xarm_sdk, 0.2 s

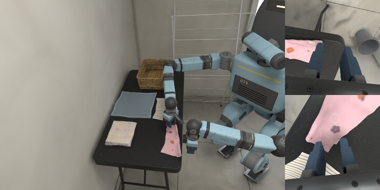R 659 -208 816, 0 0 -100, 99 12 0, 28. L 728 32 854, 3 -3 -100, 71 71 0, 32. Camera 1287 515 1783, -41 -69 -60, -82 57 -9
right.set_servo_cartesian([659.5, -207.9, 815.8, 180.0, -0.1, 97.2])
right.set_gripper_position(250)
left.set_servo_cartesian([727.7, 32.4, 853.9, -179.9, 2.4, 135.1])
left.set_gripper_position(285)

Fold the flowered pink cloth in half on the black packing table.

right.set_servo_cartesian([646.1, -226.1, 820.7, 180.0, 0.0, 81.6])
right.set_gripper_position(213)
left.set_servo_cartesian([736.0, 7.4, 845.9, -180.0, 5.5, 135.1])
